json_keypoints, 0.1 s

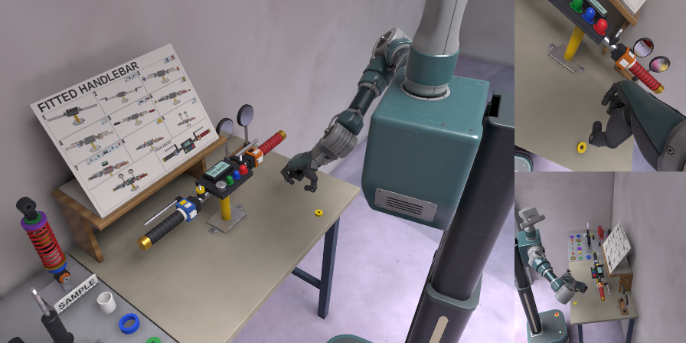R 347 -192 106, -1 2 -100, 99 -14 -1, 21, tips 17 22 107, 17 72 108, 6 44 74, -10 40 66, -21 39 59. Base. Camera -5 695 924, 38 -69 -62, -89 -46 -3
{"arm": {"points": [347.5, -193.7, 226.1, 326.3, -188.6, 106.4, 367.1, -194.5, 106.0], "thumb": [16.7, 21.6, 106.5], "index": [16.7, 71.7, 107.8], "middle": [6.5, 43.8, 74.2], "ring": [-10.1, 40.3, 66.2], "little": [-21.2, 39.4, 59.2]}, "base": [0.0, 0.0, 0.000]}

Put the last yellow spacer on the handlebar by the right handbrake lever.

{"arm": {"points": [310.8, -208.2, 175.8, 291.0, -204.2, 55.7, 331.4, -211.1, 55.8], "thumb": [16.7, 21.4, 106.5], "middle": [6.5, 43.7, 73.9], "ring": [-10.1, 39.9, 65.6], "little": [-20.9, 39.3, 59.2]}}
